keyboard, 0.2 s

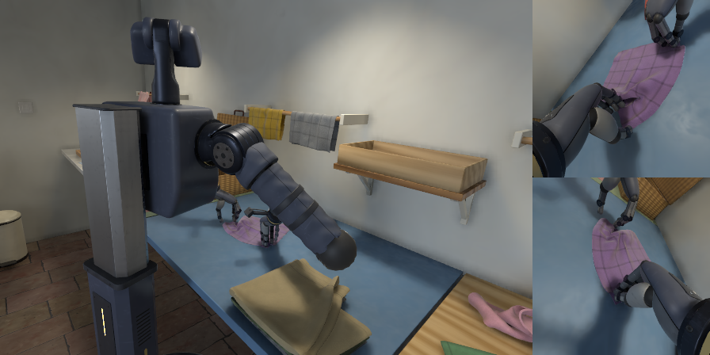R 24 540 1002, -1 100 4, -23 -4 97, 0, tips 13 41 126, 21 50 126, 3 53 127, -12 47 122, -28 49 110. L -136 519 1152, 2 100 0, -96 2 -29, 40, tips 15 -19 124, 21 -74 125, 4 -75 125, -13 -75 122, -28 -77 109. Base. Camera 556, 1 27 96, 100 -5 0

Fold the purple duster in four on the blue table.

L> w2 q8 x1
